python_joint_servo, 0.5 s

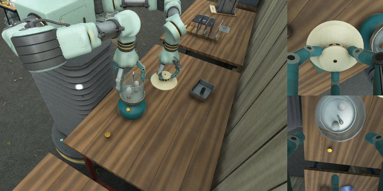R joints 116 27 -102 115 -99 96 -104, 413 -83 270, 0 0 -100, 93 -37 0, 122, tips 0 -69 147, 60 34 146, -60 34 146. L joints 99 26 -96 93 -116 106 -69, 523 107 204, 0 0 -100, -21 -98 0, 54, tips 0 35 146, 30 -18 146, -31 -18 146. Torso joints 336. Base. Camera 708 -573 790, -26 63 -73, 88 46 7
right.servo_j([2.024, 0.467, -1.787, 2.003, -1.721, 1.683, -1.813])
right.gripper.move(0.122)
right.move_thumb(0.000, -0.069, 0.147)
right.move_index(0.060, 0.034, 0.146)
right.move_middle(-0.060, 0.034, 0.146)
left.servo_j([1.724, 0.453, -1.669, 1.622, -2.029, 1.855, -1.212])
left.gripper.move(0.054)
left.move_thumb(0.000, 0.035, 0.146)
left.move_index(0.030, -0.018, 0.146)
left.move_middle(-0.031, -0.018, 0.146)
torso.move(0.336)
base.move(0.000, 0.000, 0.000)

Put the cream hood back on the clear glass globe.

right.servo_j([1.967, 0.786, -1.937, 2.173, -1.872, 1.616, -1.930])
right.move_index(0.060, 0.035, 0.146)
right.move_middle(-0.060, 0.035, 0.146)
left.servo_j([1.925, 0.341, -1.559, 1.638, -1.929, 2.063, -1.163])
left.gripper.move(0.039)
left.move_thumb(0.000, 0.023, 0.143)
left.move_index(0.016, -0.009, 0.142)
left.move_middle(-0.017, -0.010, 0.142)
